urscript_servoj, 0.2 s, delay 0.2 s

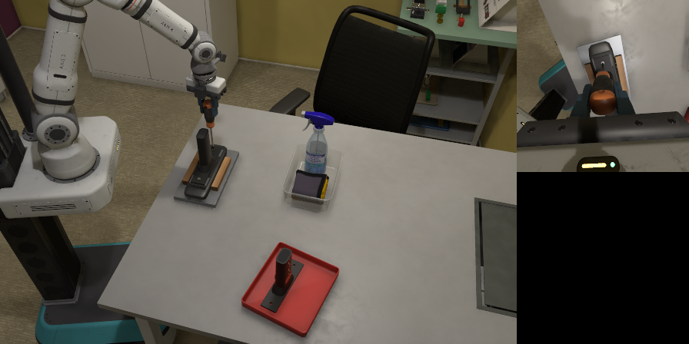R joints -18 17 120 0 42 -42, 471 133 229, 0 0 -100, 87 -50 0, 31. Torso joints 508. Base. Camera 551 -1079 1199, 4 69 -72, 100 -7 -1
servoj([-0.3137, 0.2987, 2.1005, -0.0020, 0.7400, -0.7375])
rq_move(183)
set_torso([0.508])
set_base([0.000, 0.000, 0.0000])

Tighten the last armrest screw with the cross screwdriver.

servoj([-0.3104, 0.3032, 2.1044, -0.0036, 0.7308, 0.1581])
rq_move(205)
